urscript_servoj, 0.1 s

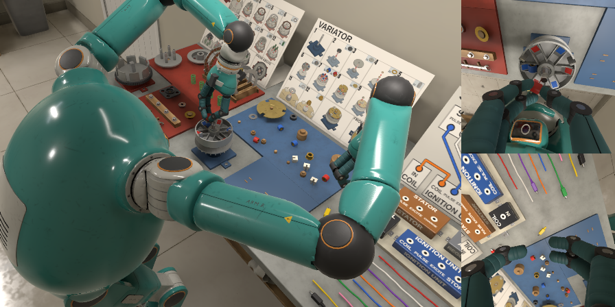R joints 101 99 -54 103 -72 105 56, 448 -400 1030, 0 0 -100, -92 40 0, 29, tips 0 -24 129, 12 22 131, -12 23 131. L joints 138 43 -84 107 -48 89 4, 326 3 1004, -29 10 -95, 6 -99 -12, 3, tips 0 10 146, 12 -14 147, -12 -7 146. Torso joints 396. Base. Camera -118 -645 1644, 44 55 -71, 80 -60 4
servoj([1.7615, 1.7352, -0.9490, 1.7934, -1.2643, 1.8240, 0.9722]) # right
rq_move(196) # right
set_thumb([0.000, -0.024, 0.129]) # right
set_index([0.012, 0.022, 0.131]) # right
set_middle([-0.012, 0.023, 0.131]) # right
servoj([2.4011, 0.7584, -1.4684, 1.8590, -0.8414, 1.5571, 0.0689]) # left
rq_move(248) # left
set_thumb([0.000, 0.010, 0.146]) # left
set_index([0.012, -0.014, 0.147]) # left
set_middle([-0.012, -0.007, 0.146]) # left
set_torso([0.396])
set_base([0.000, 0.000, 0.0000])

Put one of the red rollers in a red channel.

servoj([1.7642, 1.7345, -0.9476, 1.7921, -1.2651, 1.8270, 0.9725]) # right
rq_move(195) # right
servoj([2.3765, 0.7487, -1.4729, 1.9495, -0.8879, 1.5064, 0.0695]) # left
rq_move(255) # left
set_thumb([0.000, 0.006, 0.144]) # left
set_index([0.012, -0.007, 0.145]) # left
set_middle([-0.012, -0.006, 0.145]) # left
